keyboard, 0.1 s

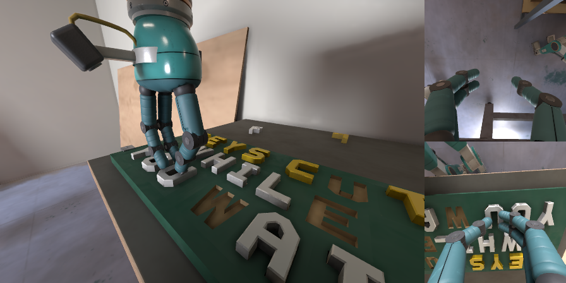R -50 87 173, -1 100 0, -72 -1 69, 10, tips 0 -14 146, 12 14 147, -12 13 147. L -547 -22 268, 0 100 0, 70 0 -71, 56, tips 0 37 145, 12 -35 147, -12 -36 146. Base. Camera 131, 0 34 94, 100 0 0

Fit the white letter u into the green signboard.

R> r12 z13 thumb 0 -4 0 index 0 3 0 middle 0 3 0 L> x1
